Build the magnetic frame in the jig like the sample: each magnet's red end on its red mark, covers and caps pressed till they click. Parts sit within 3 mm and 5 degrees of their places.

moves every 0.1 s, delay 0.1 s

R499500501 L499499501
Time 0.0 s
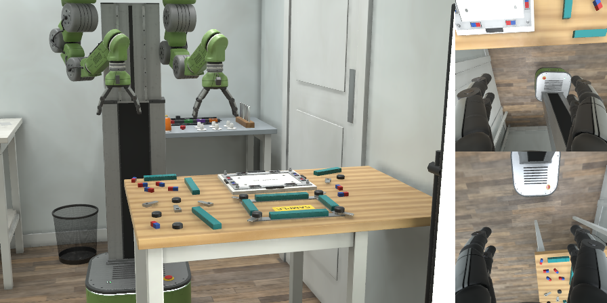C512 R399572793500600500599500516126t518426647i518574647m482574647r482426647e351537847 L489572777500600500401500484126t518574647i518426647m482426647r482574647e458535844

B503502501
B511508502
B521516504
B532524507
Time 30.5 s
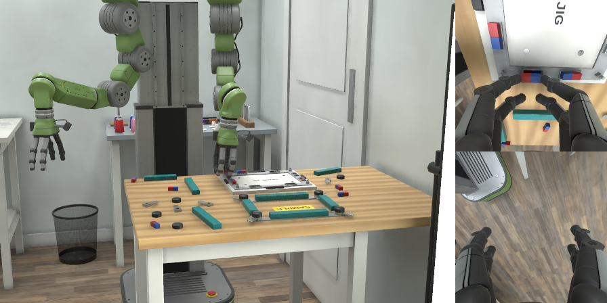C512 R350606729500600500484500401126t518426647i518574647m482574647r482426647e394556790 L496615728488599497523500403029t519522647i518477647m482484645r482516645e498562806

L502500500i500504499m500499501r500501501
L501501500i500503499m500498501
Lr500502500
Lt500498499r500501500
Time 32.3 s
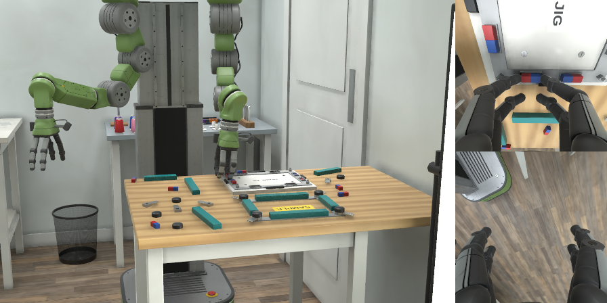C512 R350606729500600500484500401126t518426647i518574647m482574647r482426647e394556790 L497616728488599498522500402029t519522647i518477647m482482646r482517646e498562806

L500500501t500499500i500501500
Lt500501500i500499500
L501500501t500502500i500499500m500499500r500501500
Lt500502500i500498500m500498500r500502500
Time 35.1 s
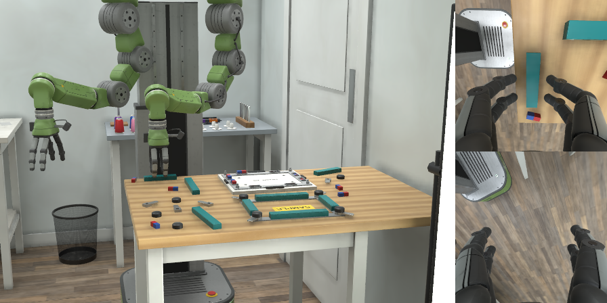C512 R349607729500600500484500401126t518426647i518574647m482574647r482426647e394556790 L441617740500600500523500403048t519532646i518468647m482468646r482532646e484559804

L503509500t500488500i500512500m500511500r500488500
L502504500t500488500i500511500m500511500r500489500
Lt500495500i500504500m500504500r500496500
Lt500493498i500511497m500511497r500489497
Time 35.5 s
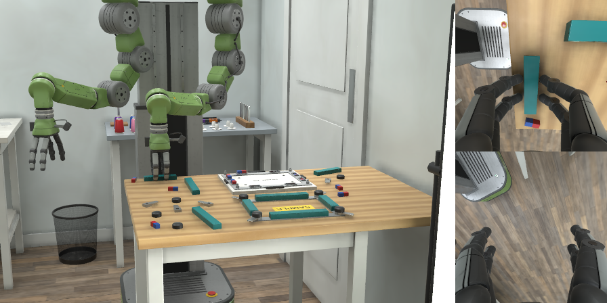C512 R349606729500600500484500401126t518426647i518574647m482574647r482426647e394556790 L442621739500600500523500403025t519520646i518479646m482479646r482521646e484560804

L500500502t500498500i500502500m500501500r500499500
Lt500500501i500500501m500503501r500496501
Lt500493498i500510497m500510497r500490497
L501499501t500481492i500527488m500526489r500474488
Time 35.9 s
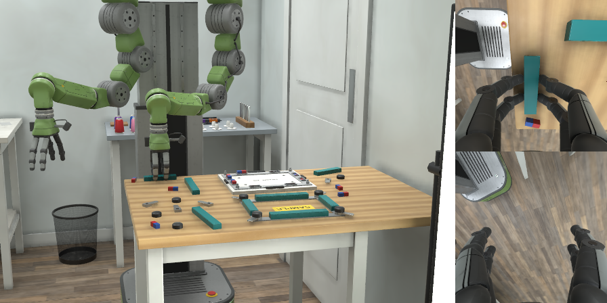C512 R349606729500600500484500401126t518426647i518574647m482574647r482426647e394556790 L442621740500600500523500403021t519518647i518481646m482482646r482518647e485560804

L501496501t500474487i500536480m500534481r500465480
L501492501t500478489i500531483m500530484r500470483
L504486500500497500500t500480490i500529485m500528486r500472486
L511482498500492500500t500482491i500527486m500526487r500474487
L525480494500482500500t500482492i500527487r500474488
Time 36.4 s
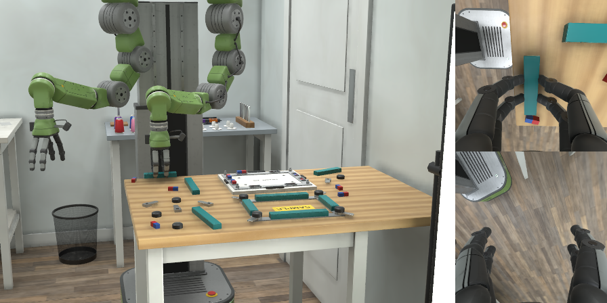C512 R349606729500600500484500401126t518426647i518574647m482574647r482426647e394556790 L443618739500600500524500403017t519516646i518483646m482483645r482516645e485559804

L540480489500471500500
L552485485500462500500
L559490483500456500500
L563495482500454500500
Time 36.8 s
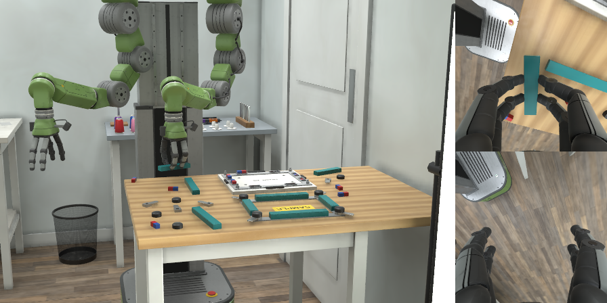C512 R349606729500600500484500401126t518426647i518574647m482574647r482426647e394556790 L458610735500600500560500420018t519517646i518483646m482483645r482517645e489557805

L563498482500453499500
L562500482500453499500
L560500483500455499500
L551503486500462499500
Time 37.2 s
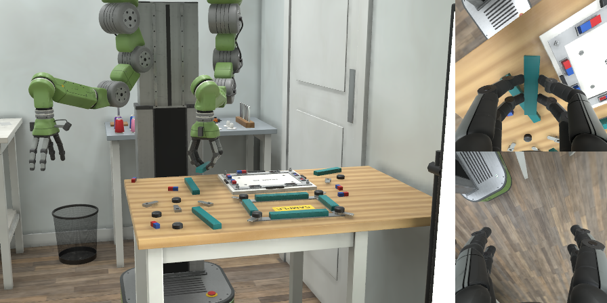C512 R350606729500600500484500401126t518426647i518574647m482574647r482426647e394556790 L485609726499600500597501477018t519517646i518483646m482483645r482517645e495555802

L539505489500471499500
L524506494499483499500
L511507498499492499500
L502506500
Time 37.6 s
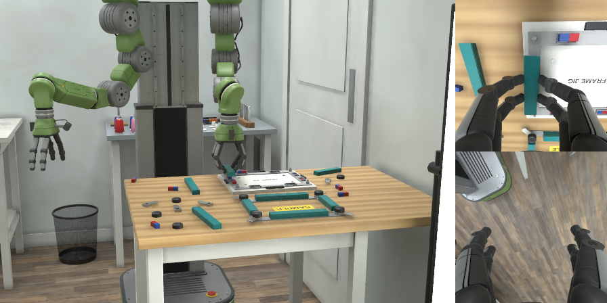C512 R350606729500600500484500401126t518426647i518574647m482574647r482426647e394556790 L502611721499600500598501521018t519517646i518483646m482483645r482517645e498553798

L500503500
L500501501
hold
hold
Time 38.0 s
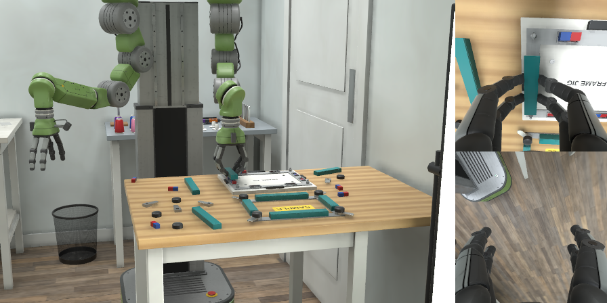C512 R350606729500600500484500401126t518426647i518574647m482574647r482426647e394556790 L503613721500600500597500523018t519517646i518483646m482483645r482517645e499554798

L501501500
L502503499
L502505500
L501507500
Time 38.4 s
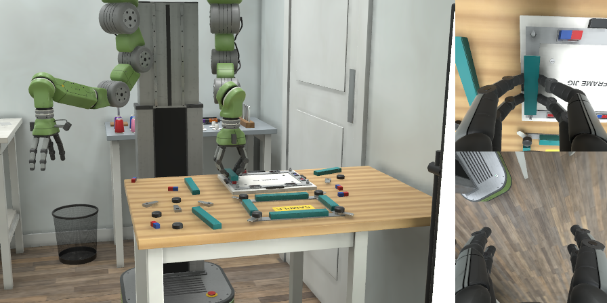C512 R350606729500600500484500401126t518426647i518574647m482574647r482426647e394556790 L503614721500600500597500523018t519517646i518483646m482483645r482517645e499554798

L500507501
L500506501
L500504501
L501502501
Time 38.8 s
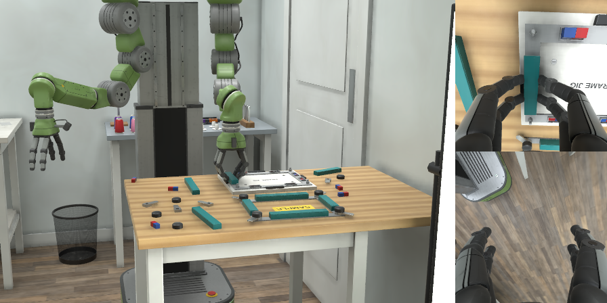C512 R350606729500600500484500401126t518426647i518574647m482574647r482426647e394556790 L503617721500600500597500523018t519517646i518483646m482483645r482517645e499555798

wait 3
L500500501t500491497i500514495m500514495r500486495
Lt500499500i500501500m500501500r500499500
L500501501t500501500i500499500m500499500r500501500
L500500501t500501500i500499500m500499500r500501500
L500497501t500502500i500498500m500498500r500501500
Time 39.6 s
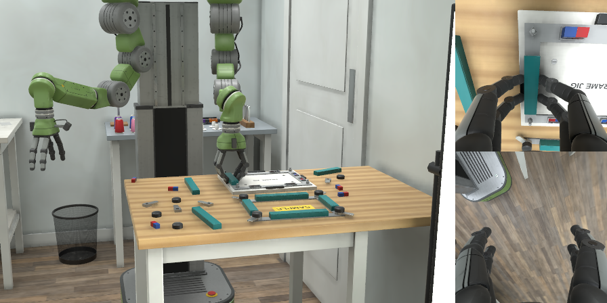C512 R350606729500600500484500401126t518426647i518574647m482574647r482426647e394556790 L503617720500600500597500523021t519519646i518482646m482481646r482519646e499555798

L500493501t500502500i500498500m500498500r500502500
L500488501t500509500i500490500m500490500r500510500
L498484502500499500500t500514500i500485500m500486500r500515500
L489483503500495499500t500514500i500486500m500486500r500514500
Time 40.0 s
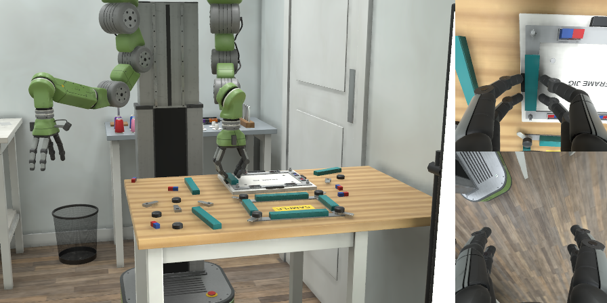C512 R350606729500600500484500401126t518426647i518574647m482574647r482426647e394556790 L503614721500600500597500523032t519524646i518476646m482476646r482524646e499554798

L477484504500489499500
L462490507500482499500r500505500
L449495509500476498500i500498500
L442499511499472497500
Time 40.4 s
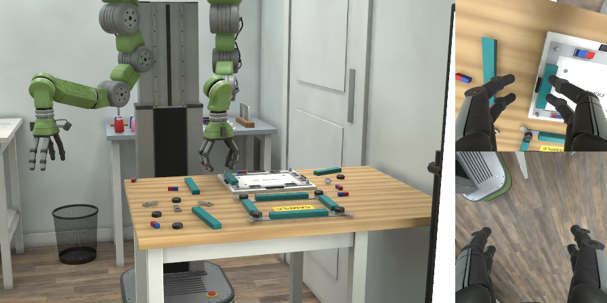C512 R350606729500600500484500401126t518426647i518574647m482574647r482426647e394556790 L491608723502600500590498543055t519536646i518465646m482465646r482535646e496552799

L440499511499471498500
L440500511499471499500
L440499511498471498500
L440500511498471498500
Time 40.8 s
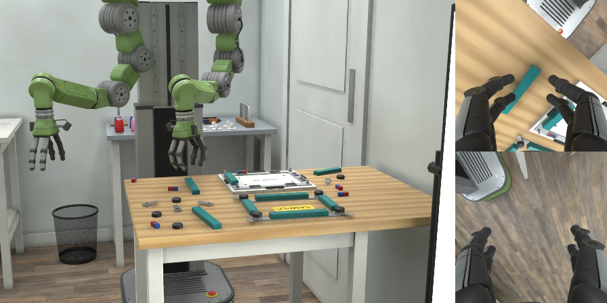C512 R349606729500600500484500401126t518426647i518574647m482574647r482426647e394556790 L465608727507600500564496576055t519536646i518465646m482465646r482536646e489548799

L439499510497471499500
L440501511497471499500
L442504511497472499500
L451508509498476499500
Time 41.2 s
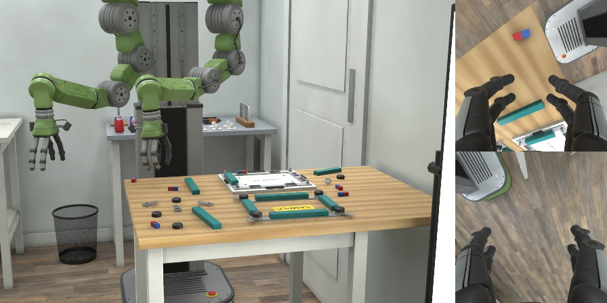C512 R349606729500600500484500401126t518426647i518574647m482574647r482426647e394556790 L439609731511599500527497596055t519536646i518464646m482465646r482536646e478544795

L462512507498481499500
L479515504498489500500
L492515502499495501500
L499512502
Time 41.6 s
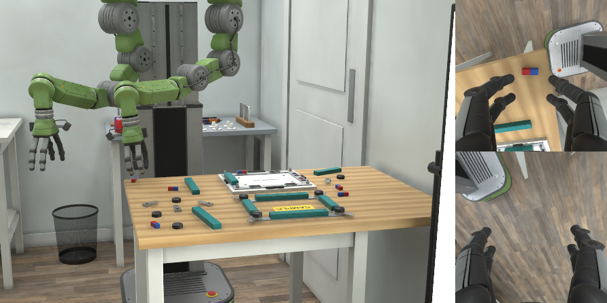C512 R349607729500600500484500401126t518426647i518574647m482574647r482426647e394556790 L425614734513599500503500600055t519536646i518464646m482465646r482536646e468541791

L501508501
L501504501
hold
hold
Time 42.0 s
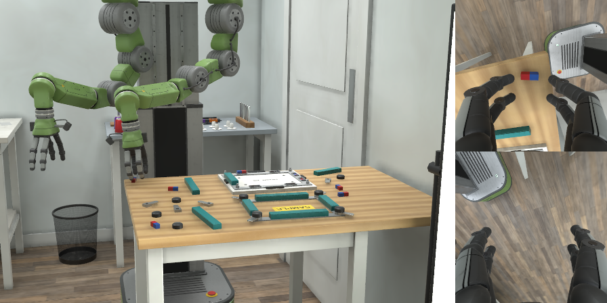C512 R350606729500600500484500401126t518426647i518574647m482574647r482426647e394556790 L424618734512599500503500600055t519536646i518464646m482465646r482536646e468542790

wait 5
L501500501
hold
hold
L501499501
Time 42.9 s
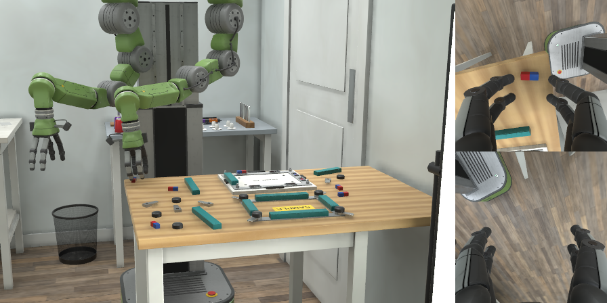C512 R349606729500600500484500401126t518426647i518574647m482574647r482426647e394556790 L425618734512599500503500600055t519536646i518464646m482465646r482536646e468542790

L502502500t500495500i500505500m500505500r500495500
L503508499t500489500i500511500m500511500r500489500
L502509499t500488500i500512500m500511500r500488500
L501506500t500489500i500511500m500511500r500488500
L501502500t500497499i500504499m500504499r500495499
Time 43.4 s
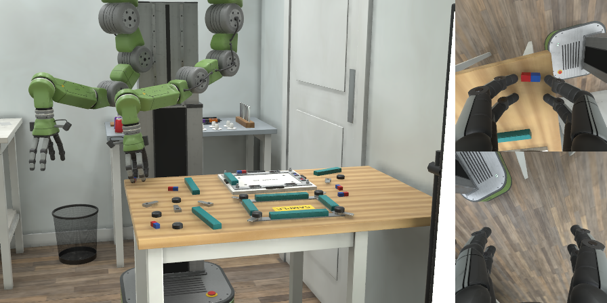C512 R349606729500600500484500401126t518426647i518574647m482574647r482426647e394556790 L425620733512599500503500600038t519527646i518473646m482473646r482528646e468543790

Lt500493498i500511497m500510497r500490497
Lt500489496i500517495m500515495r500485495
Lm500515496
Lt500489497
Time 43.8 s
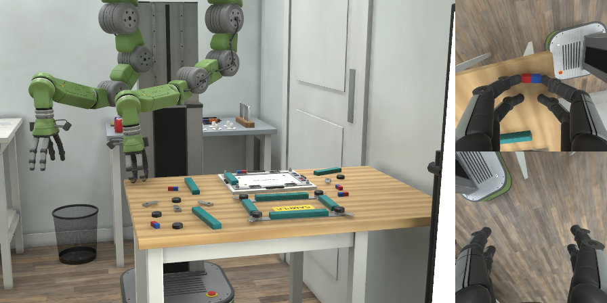C512 R349606729500600500484500401126t518426647i518574647m482574647r482426647e394556790 L425621733512599500503500600028t519522646i518478645m482483644r482517644e468543790

Lt500488497i500515496r500496499
L501498501
L501494501t500489497m500500501
L502488501500501500500t500493498i500511497m500495502r500504502
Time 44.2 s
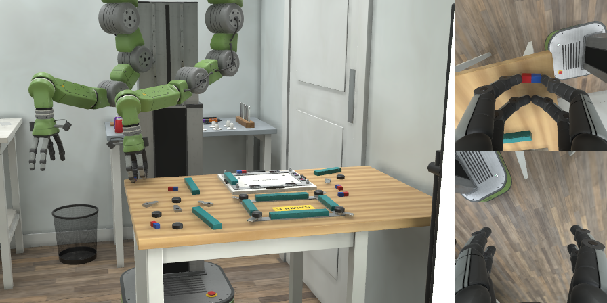C512 R349606729500600500484500401126t518426647i518574647m482574647r482426647e394556790 L425621733512599500503500600027t519521646i518478646m482493641r482508642e468543790

L506482501500502500500t500497499i500505499m500490504r500510504
L518480501500506500500t500498499i500504499m500490503
L534479500500511500500t500497499
L549481501500515500500
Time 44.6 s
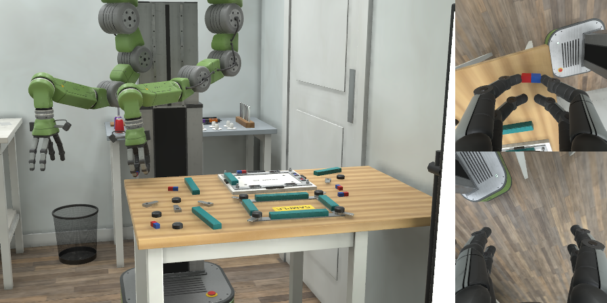C512 R349607729500600500484500401126t518426647i518574647m482574647r482426647e394556790 L429614733512599499507500600028t519522646i518478646m482485645r482515645e471542792

L560486502500518499500t500495499i500507499m500501500r500499500
L565492503500520499500t500493498i500510497m500505499r500495498
L565497504500521499500t500491497i500512496m500507498r500493497
Re500499500 L565499505500521499500i500513496m500506498e526513527
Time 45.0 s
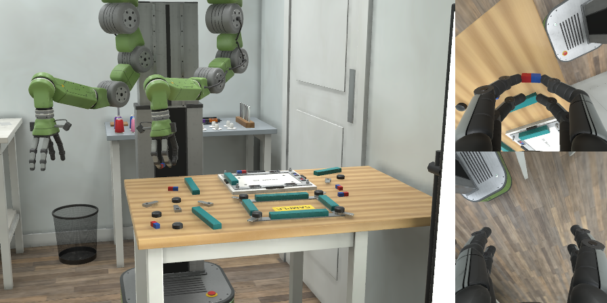C512 R350606729500600500484500401126t518426647i518574647m482574647r482426647e394556790 L452608733511599496532500595028t519522646i518478647m482484645r482516645e485545802

L565500506500520499500i500511496m500503498r500498499
L565500508500520499500t500493498i500510497m500499500r500501501
L565500509500521499500t500494498i500508497m500497501r500503501
L565501510500521499500t500495499i500508498m500496502r500504502
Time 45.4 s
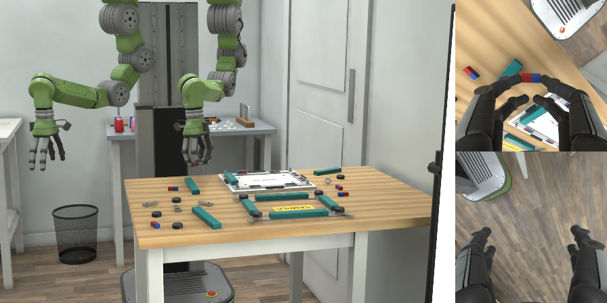C512 R349606729500600500484500401126t518426647i518574647m482574647r482426647e394556790 L476608735509599493556500583027t519521646i518478646m482489643r482511643e495549814

L565500511500521499500i500507498
L565500513500521499500i500508498
L565500514500520499500
L564501516500520498500t500495498i500507498m500499500r500501500
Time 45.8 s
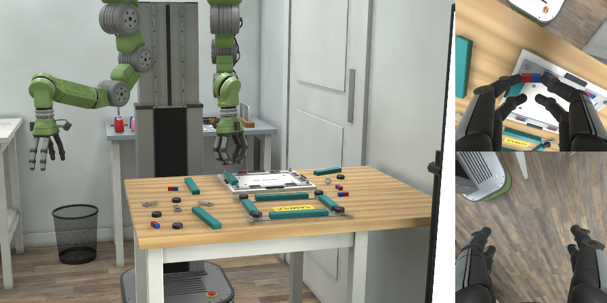C512 R350606729500600500484500401126t518426647i518574647m482574647r482426647e394556790 L504608739506599490579501561028t519522647i518478646m482486645r482515645e497552822

L564501516499520498500t500496498i500506498m500498500r500502500
L557504515500518499500
L547507514500515499500t500495499m500499500r500500499
L533510510500511499500t500492498i500511497m500505498r500495498
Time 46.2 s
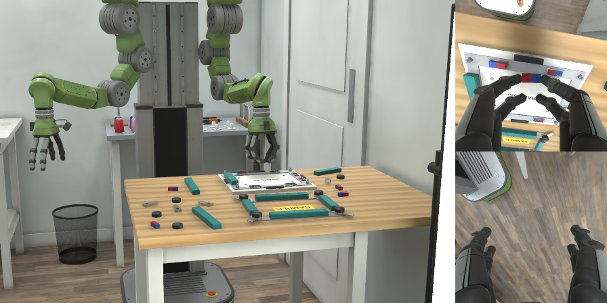C512 R350606729500600500484500401126t518426647i518574647m482574647r482426647e394556790 L533609746503599488594501533028t519522646i518478646m482484645r482516645e498554822

L517512506500506499500t500489497i500516496m500509497r500491497
L506511502t500489496i500516495m500509497
L501508501t500490497i500514496m500503499r500496499
L500504501t500495499i500507499m500494503r500506503
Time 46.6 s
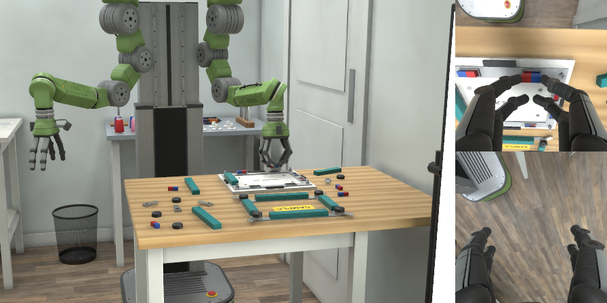C512 R350606729500600500484500401126t518426647i518574647m482574647r482426647e394556790 L542613748502599488597501523027t519521646i518478646m482491642r482510642e499556820

Lt500496499i500505499m500491503r500508503
L501500501
Li500506498
Lt500496499i500505498m500498501r500503501
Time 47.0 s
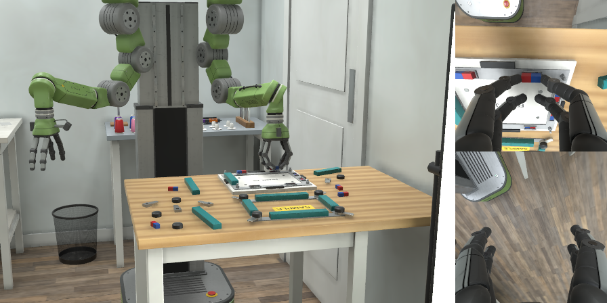C512 R350606729500600500484500401126t518426647i518574647m482574647r482426647e394556790 L542614748503599488597500523028t519522647i518477647m482486645r482514645e499556820

L500500500i500506498r500501500
L501500498
L501501498m500501500
L501502499
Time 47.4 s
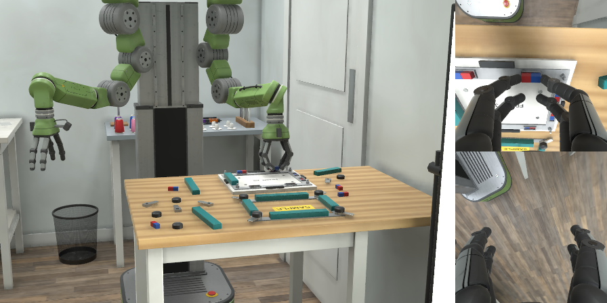C512 R350606729500600500484500401126t518426647i518574647m482574647r482426647e394556790 L543615748503599488597500523028t519522647i518477647m482482646r482517645e499556820

hold
hold
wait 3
L499500501
hold
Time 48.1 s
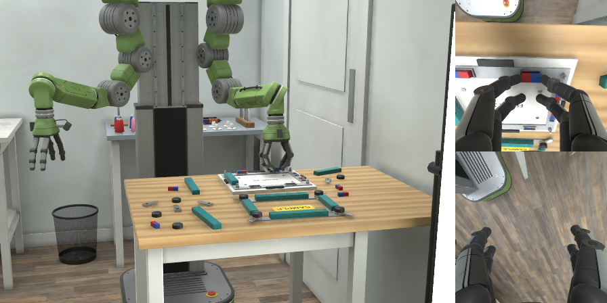C512 R350606729500600500484500401126t518426647i518574647m482574647r482426647e394556790 L543615747503599488597500523028t519522647i518477647m482483646r482517645e499556819

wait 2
L500500501
L500501502
L500502502
hold
